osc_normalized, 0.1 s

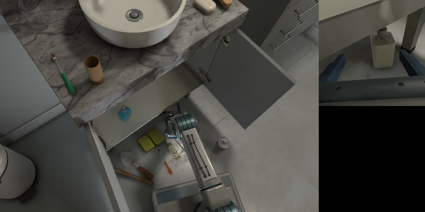R 737 -20 132, 92 -20 -34, -22 -98 0, 103. Camera 128 266 1496, 41 -15 -90, -24 -97 5

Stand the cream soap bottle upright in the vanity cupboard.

[0.046, -0.019, -0.010, -0.012, -0.006, -0.039, -0.87]
